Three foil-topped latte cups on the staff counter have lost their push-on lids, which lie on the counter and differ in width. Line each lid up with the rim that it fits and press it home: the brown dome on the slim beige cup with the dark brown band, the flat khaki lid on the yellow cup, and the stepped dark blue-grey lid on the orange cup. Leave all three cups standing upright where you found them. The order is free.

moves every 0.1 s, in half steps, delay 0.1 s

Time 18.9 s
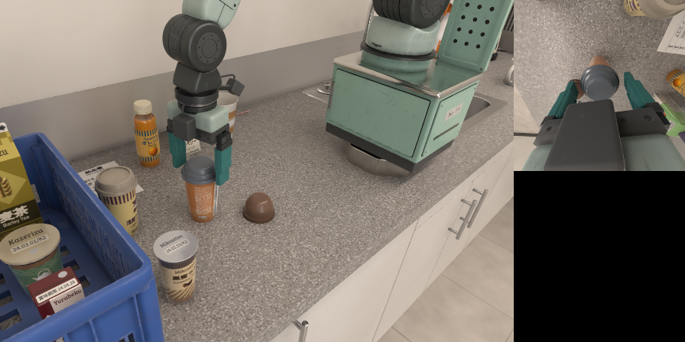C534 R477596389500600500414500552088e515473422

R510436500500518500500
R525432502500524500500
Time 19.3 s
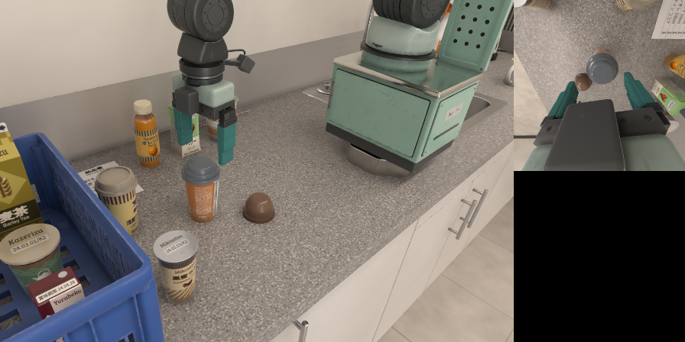C534 R480583390500600500422500563088e521465424

R570526510502534500500
R564546509502534500500
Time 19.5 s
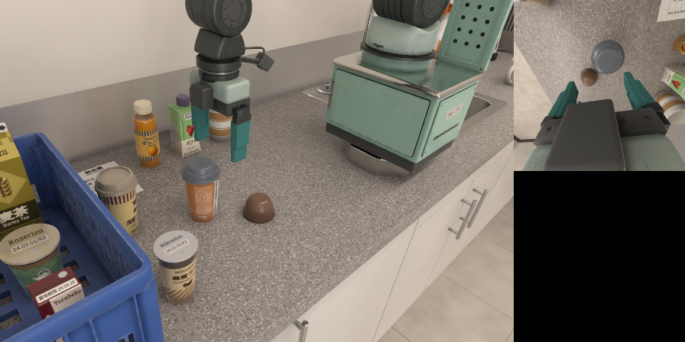C534 R487584391500600500431500572088e525461424

R558560507500534500500
R554564506500532500500
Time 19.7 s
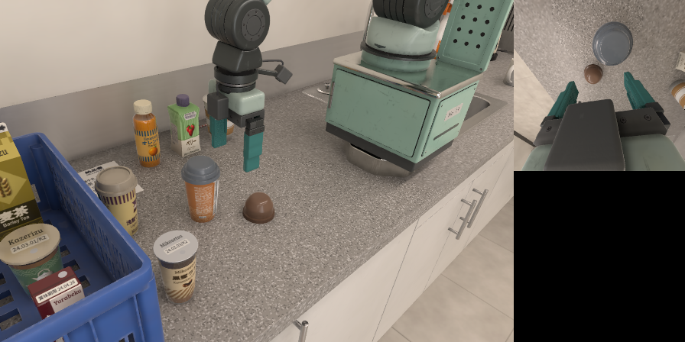C534 R494589391500600500440500580088e528461420

R548566507500528500500
R539560504500522500500
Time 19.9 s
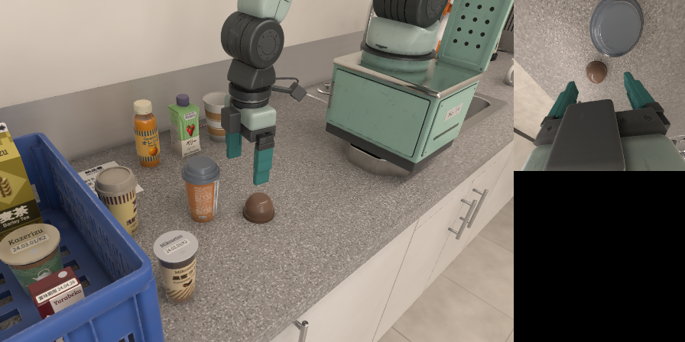C534 R499596392500600500449500586088e528464416

R531550503500516500500
R520538501500510500500
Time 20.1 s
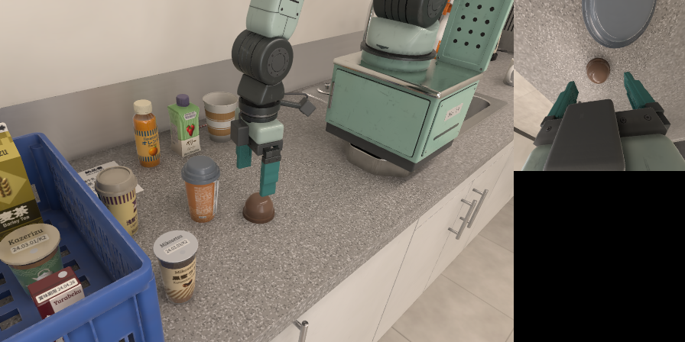C534 R503602392500600500456500590088e527467413

R510520500
R504508501
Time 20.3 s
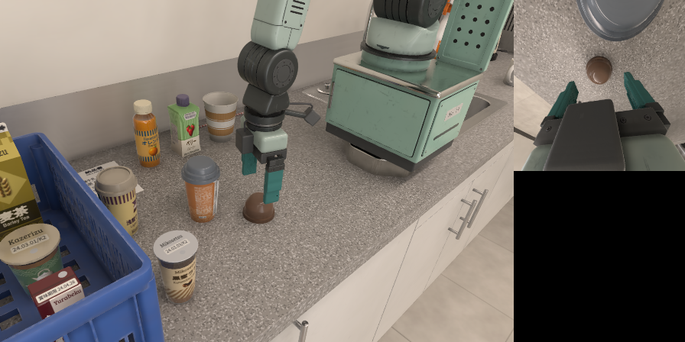C534 R505605392500600500459500591088e527469410

hold
hold
R500514500
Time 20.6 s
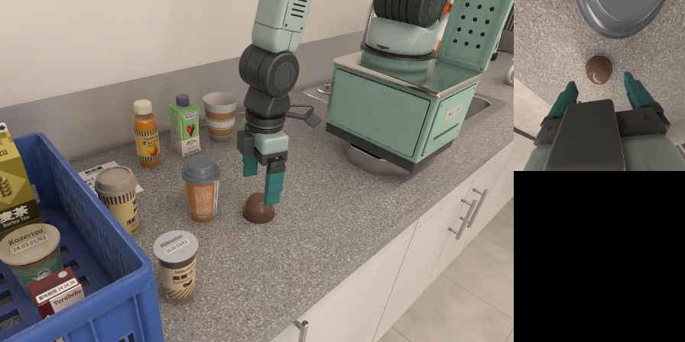C534 R505606393500600500459500591088e526470410

R500530500
R500548500
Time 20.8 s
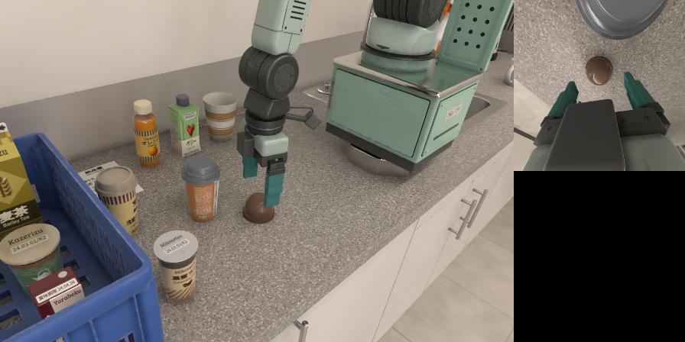C534 R505608393500600500458500591088e526471409

R500556498
R500552500
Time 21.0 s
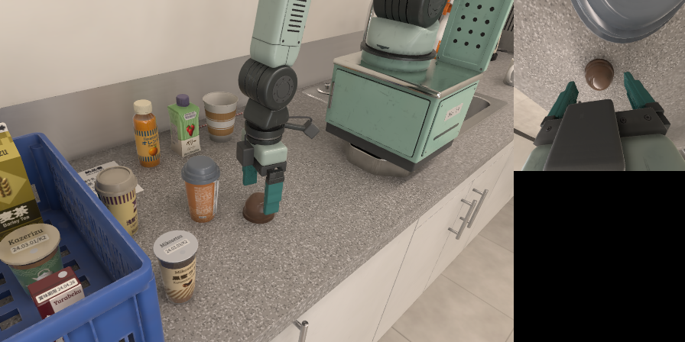C534 R505613392500600500458500591088e524474408

R500540500
R500526500
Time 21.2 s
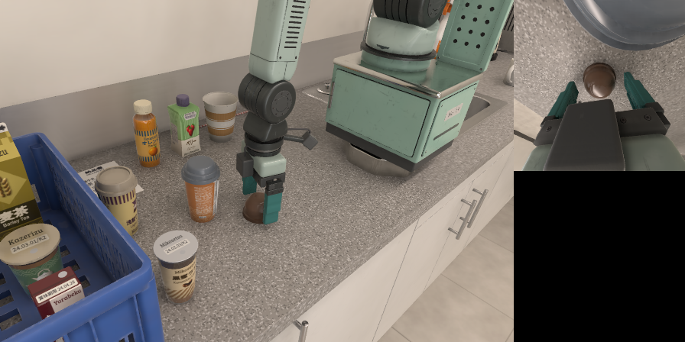C534 R505618392500600500458500591088e521479406

R500516500
hold
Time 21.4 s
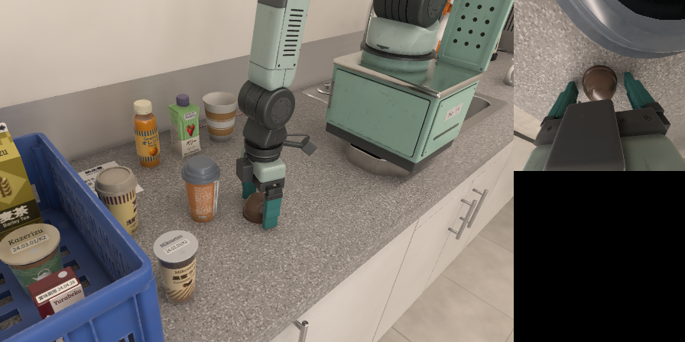C534 R505620392500600500458500591088e520482405

hold
R500500500500502500472
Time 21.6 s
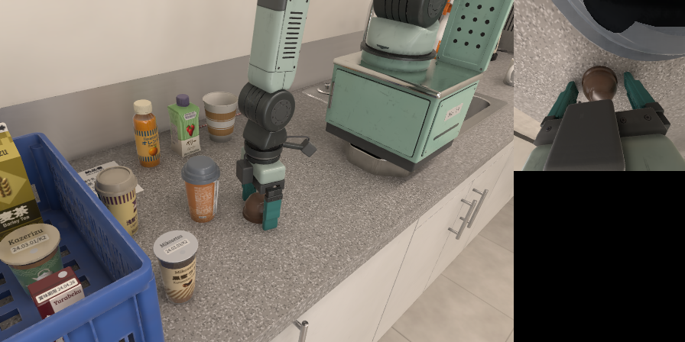C534 R505621392500600500458500591088e520483405

hold
hold
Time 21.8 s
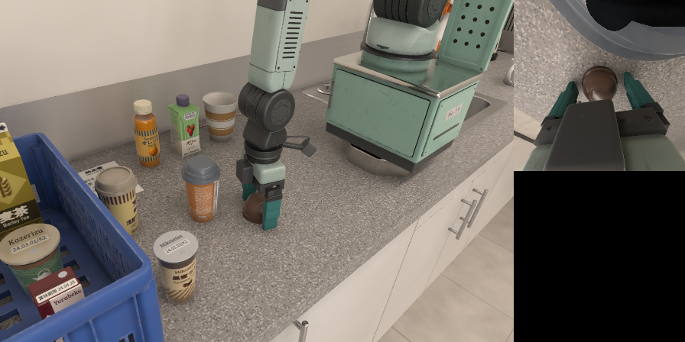C534 R505621392500600500459500591079e520483405

hold
hold
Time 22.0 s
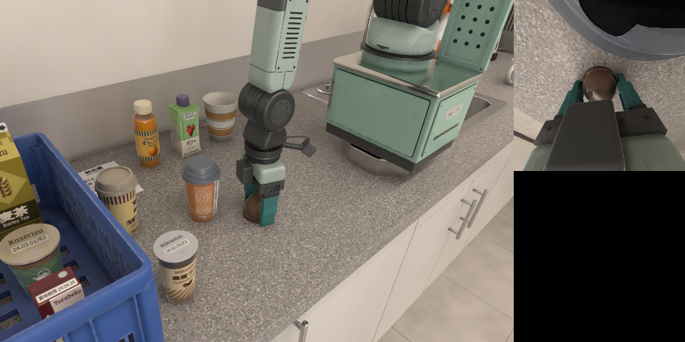C534 R505621392500600500459500591063e520483404

hold
hold
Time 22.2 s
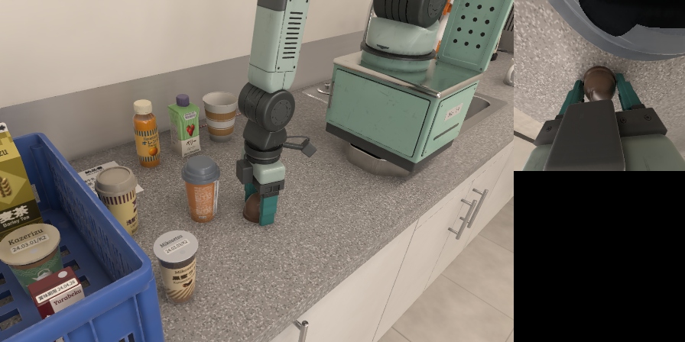C534 R505621392500600500459500591060e520483404

hold
R500474500500498500500
R500446500
R498416498500498500500
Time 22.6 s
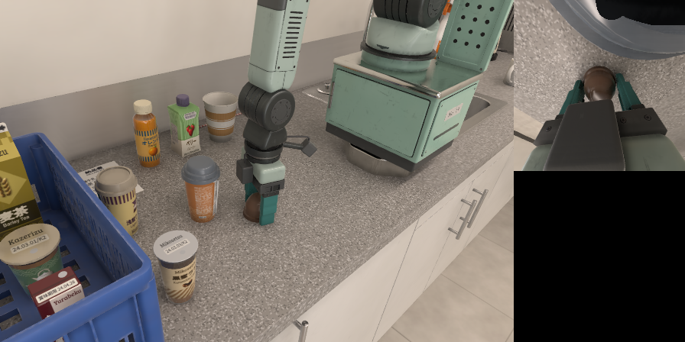C534 R505619392500600500459500591060e520481405

R497404496500498500500
R495396493500496500500
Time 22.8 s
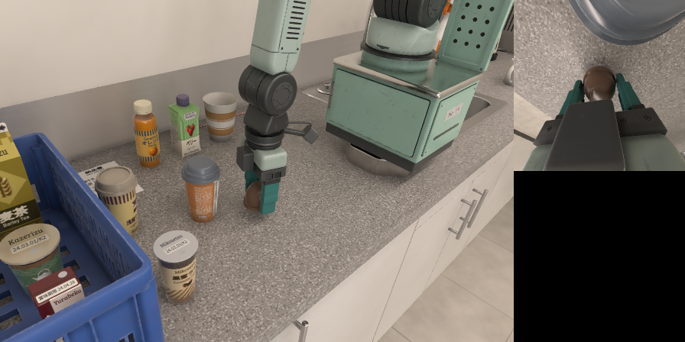C534 R505611392500600500458500591060e524475408

R492398485500496498500
R481408468500496498500
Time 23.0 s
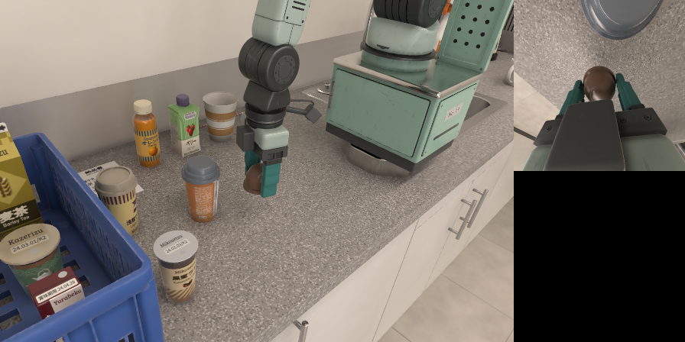C534 R504600392499600500457500590060e529466412

R470422450500496500500
R459444431500494500500
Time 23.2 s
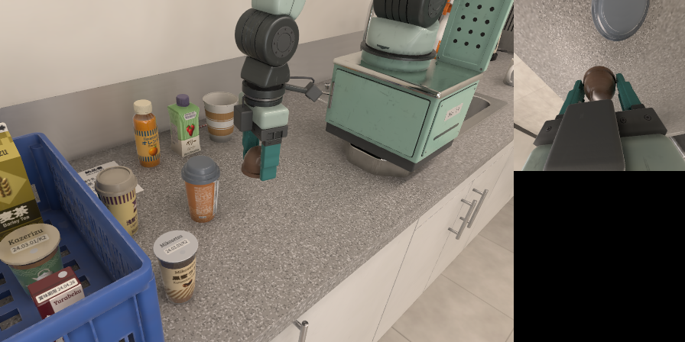C534 R503591389500600500456500590060e533461415

R452466420
R447488415500496500500
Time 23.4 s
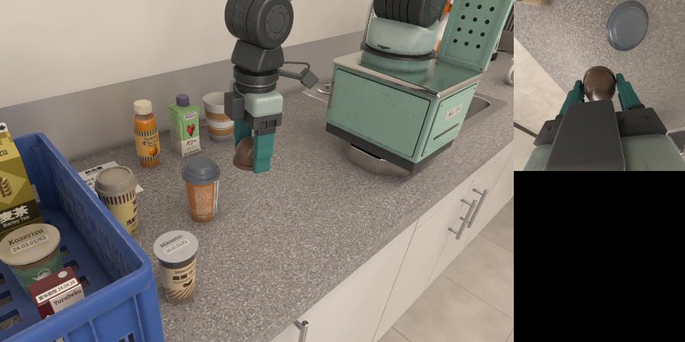C534 R499584382500600500454500589060e535459415

R446500409500496500500
R446510411500496500500
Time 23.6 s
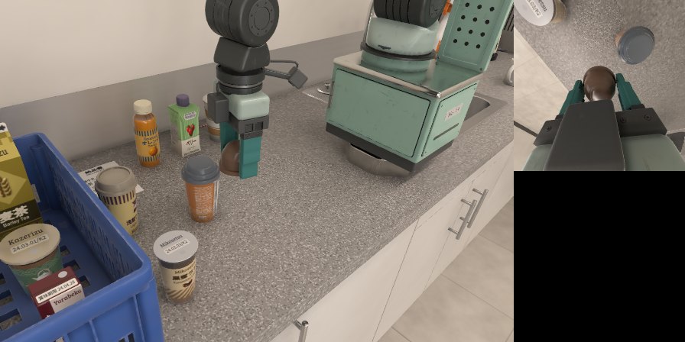C534 R493582373500600500453500588060e533463411

R446514409500496500500
R446518409500496500500
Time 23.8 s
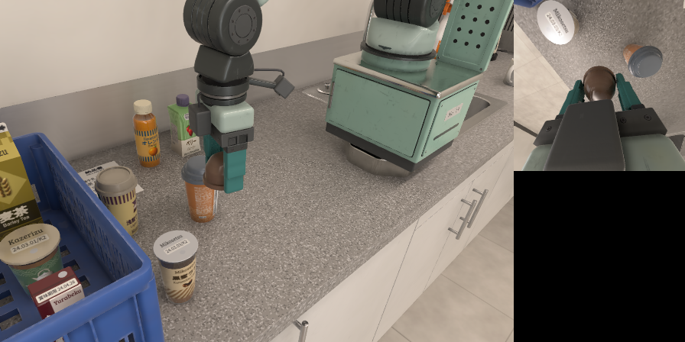C534 R488583365500600500452500588060e530469407

R448520413498496500500
R454520426
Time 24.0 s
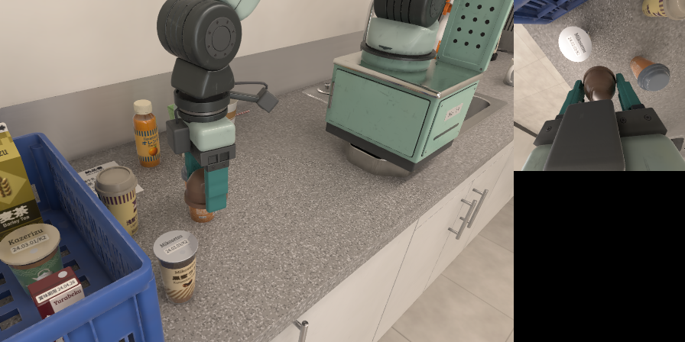C534 R482585355501600501450500587060e527477402

R460518439498498502500
R473516458500498502500
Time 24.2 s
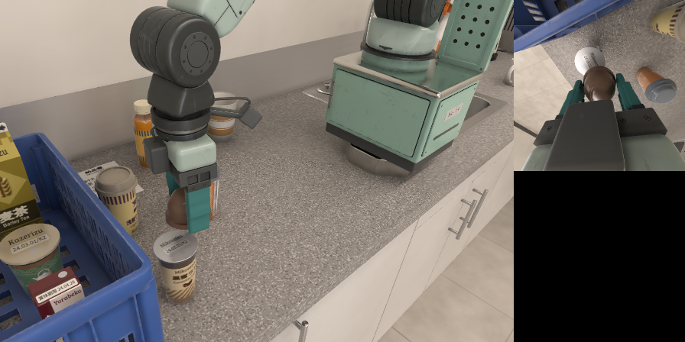C534 R477587347501600500449500586060e524485398

R484512474
R492506487
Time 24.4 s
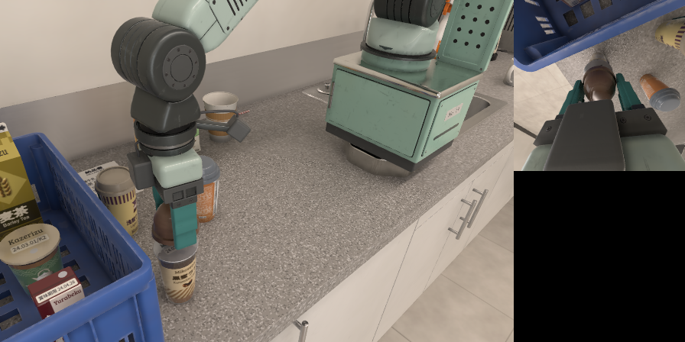C534 R474588342500600500449500586061e523492395

hold
hold
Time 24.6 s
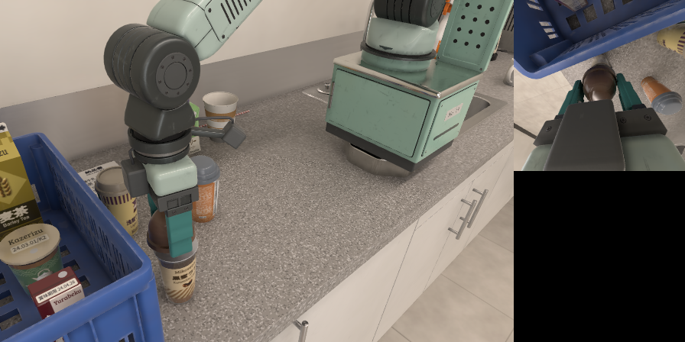C534 R473589341500600500449500586063e523494395

hold
R503510506500500500504
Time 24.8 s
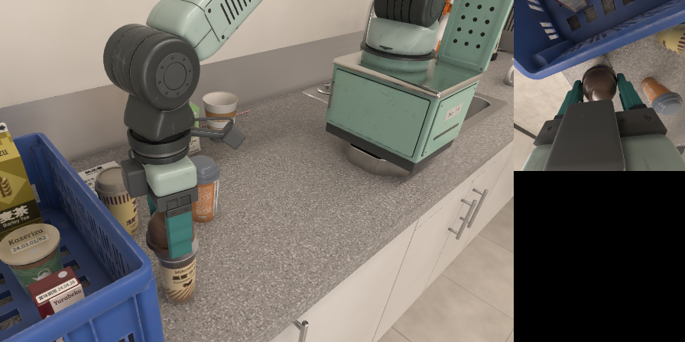C534 R473589341500600500449500586064e523494395

R505520509
R505524509
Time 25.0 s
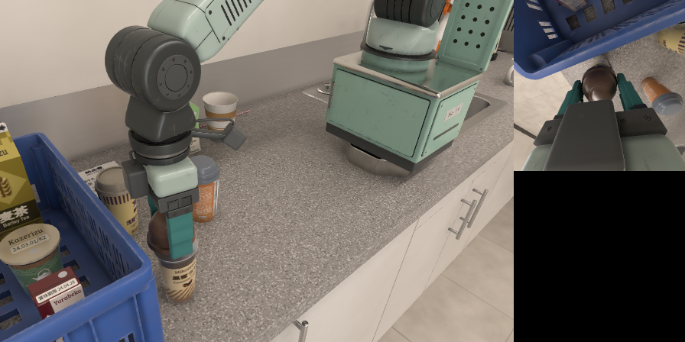C534 R473590341500600500449500586064e523494395

R503520506
R503516504
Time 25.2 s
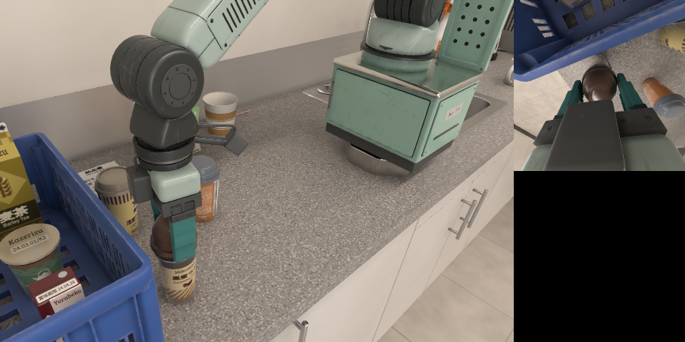C534 R474593342500600500449500586064e522494395

R500512502
R500508500
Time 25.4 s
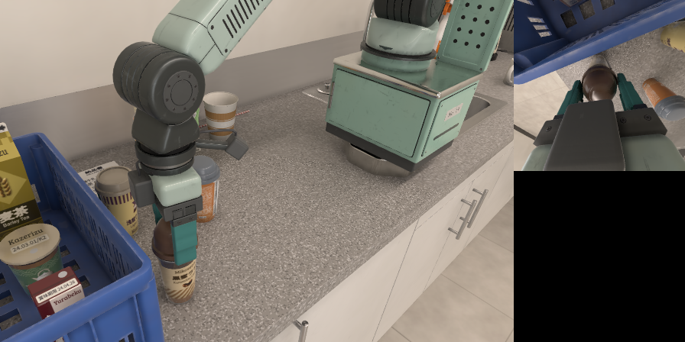C534 R474594342500600500449500586065e522495394

R500508500
R500506500
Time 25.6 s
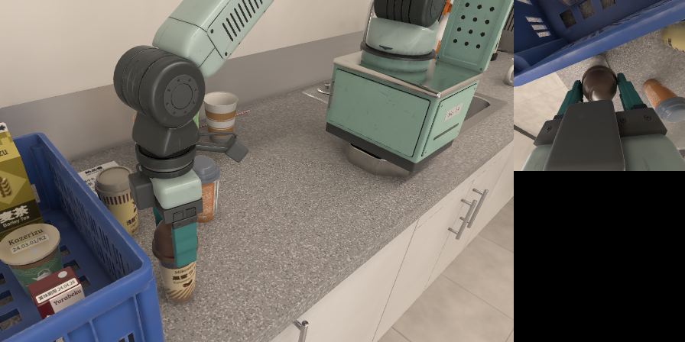C534 R474595342500600500449500586065e522496394

R500508500
R500510500
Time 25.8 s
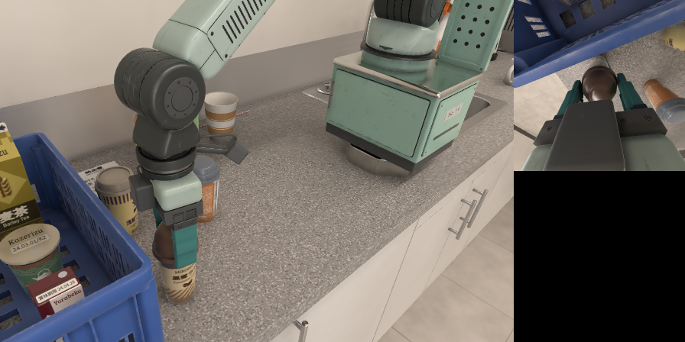C534 R474596342500600500449500586065e522496394

R502514502
R502520502
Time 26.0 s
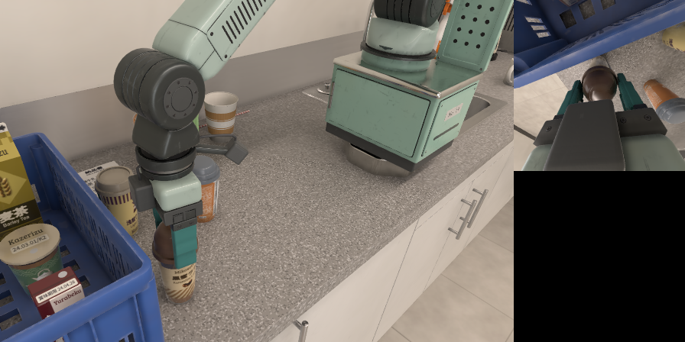C534 R474596342500600500449500586065e522496394

R503524504
hold
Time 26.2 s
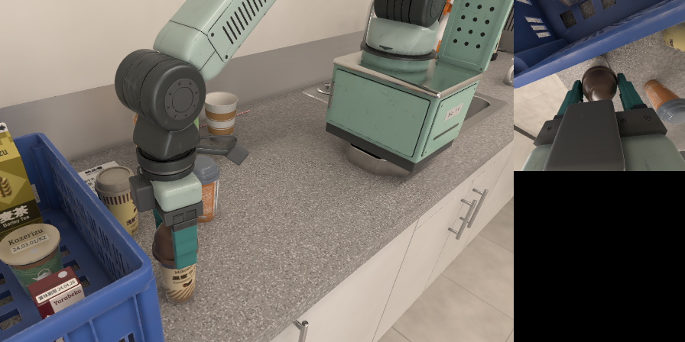C534 R474596342500600500449500586065e522496394

hold
R500510502
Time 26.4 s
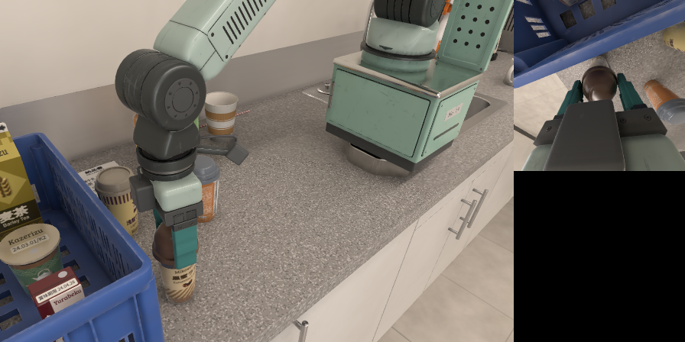C534 R474596342500600500449500586065e522496394

R500500502
R500498500
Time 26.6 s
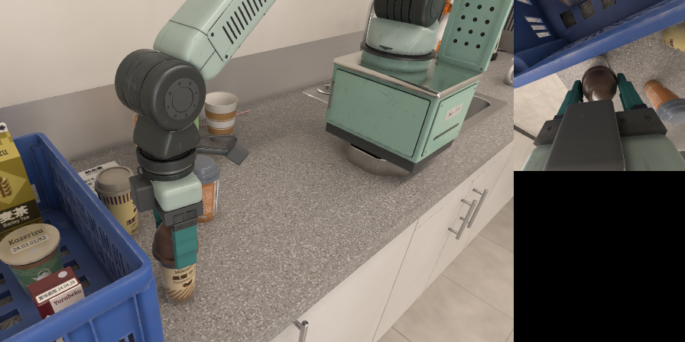C534 R474596342500600500449500586065e522496394

R500496500
hold
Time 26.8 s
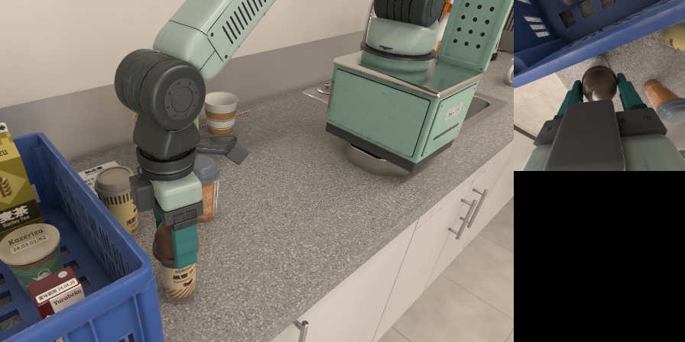C534 R474596342500600500449500586065e522496394

hold
hold
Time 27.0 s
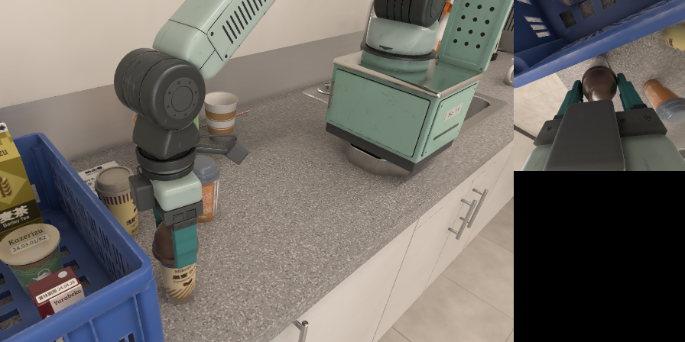C534 R474596342500600500449500586065e522496394

hold
R500502500
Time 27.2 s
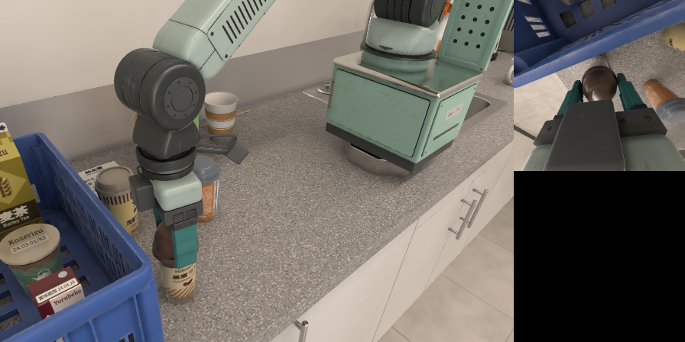C534 R474596342500600500449500586065e522496394

R500504500500500500523
hold
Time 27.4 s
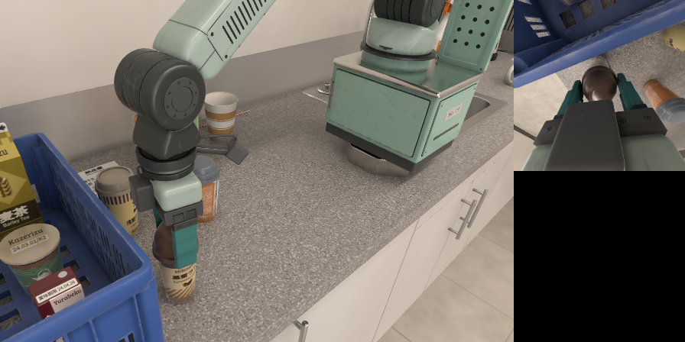C534 R474596342500600500449500586065e522496394

hold
hold
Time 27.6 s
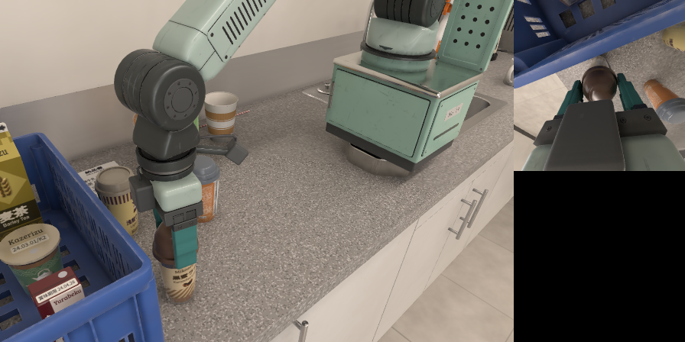C534 R474596342500600500449500586065e522496394

hold
hold
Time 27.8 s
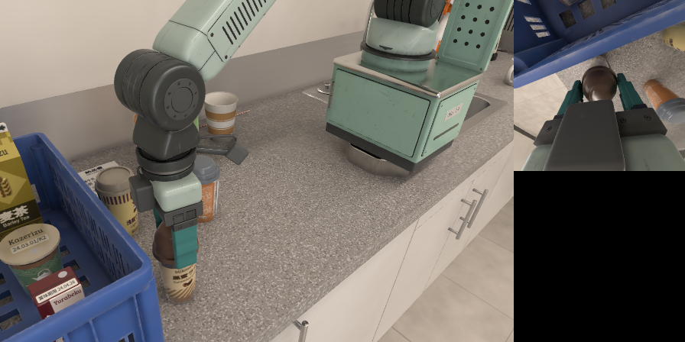C534 R474596342500600500449500586065e522496394

hold
hold
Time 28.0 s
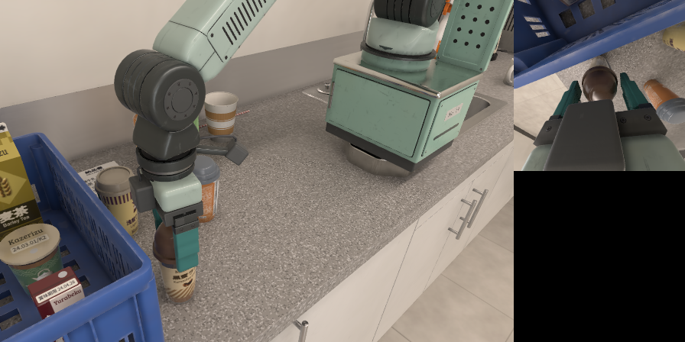C534 R474596342500600500449500586082e522496394

hold
hold
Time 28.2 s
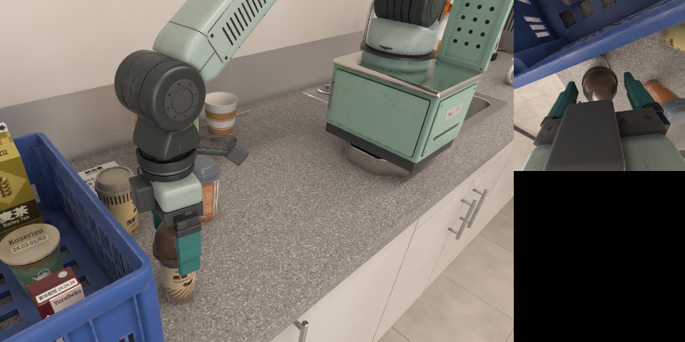C534 R474596342500600500449500586088e522496394

R500496500
R500476500
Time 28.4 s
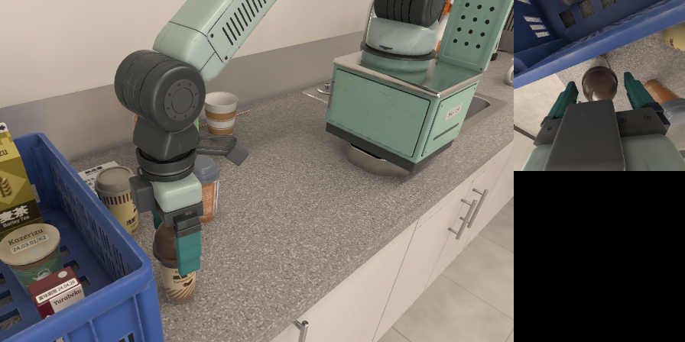C534 R474596342500600500449500586088e522496394

R500450500
R500420500
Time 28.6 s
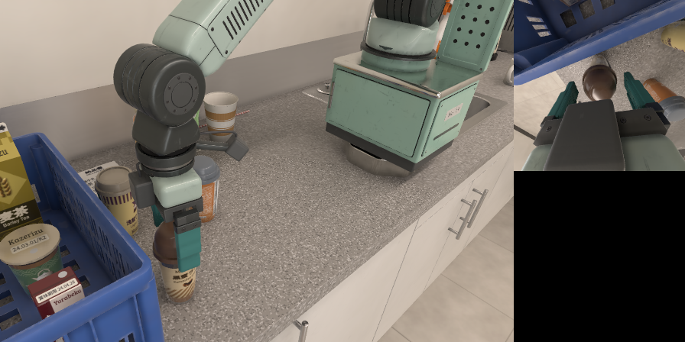C534 R474593342500600500449500586088e522495394

R500404500
R498404500
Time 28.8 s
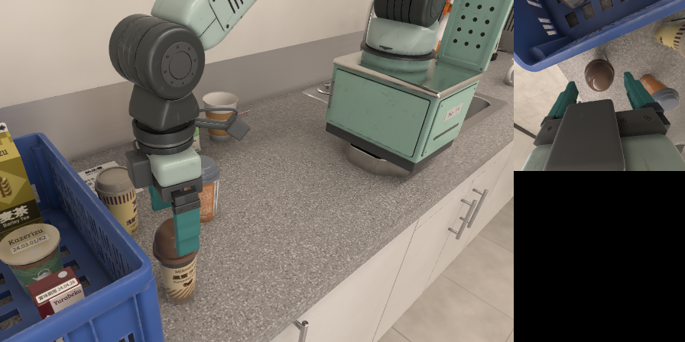C534 R474584343500600500449500586088e523491396

R500422500
R500448500
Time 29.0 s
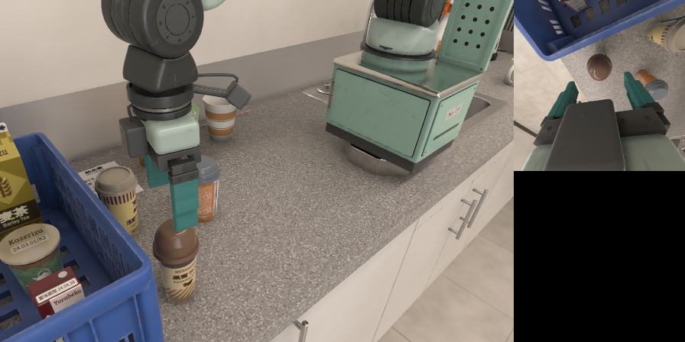C534 R474575343500600500449500586088e525485397

R500468500
R500486500
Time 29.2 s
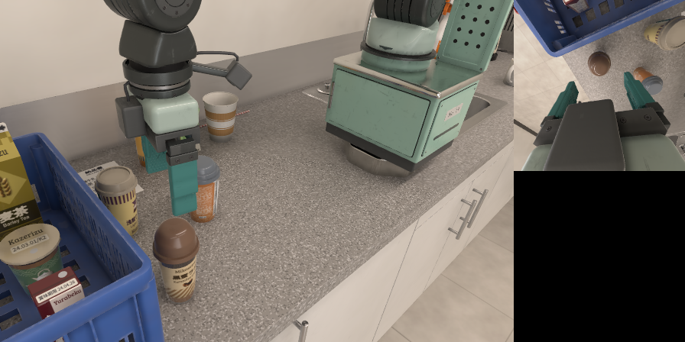C534 R474570342500600500449500586088e526483398

R500494500
hold
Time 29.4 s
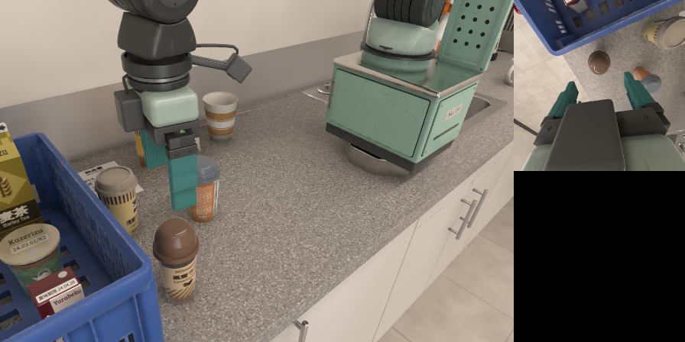C534 R474569342500600500449500586088e526482399

hold
hold
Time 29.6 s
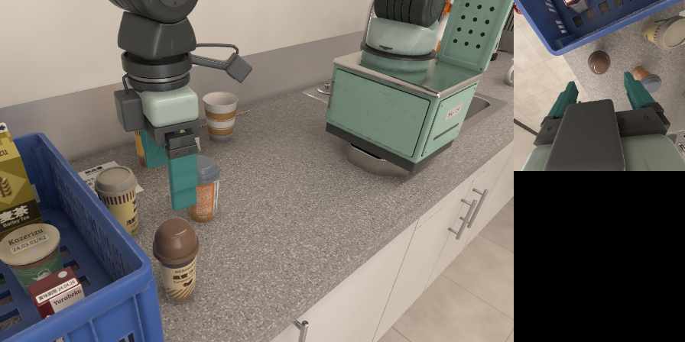C534 R474568342500600500449500586088e526482399

hold
hold
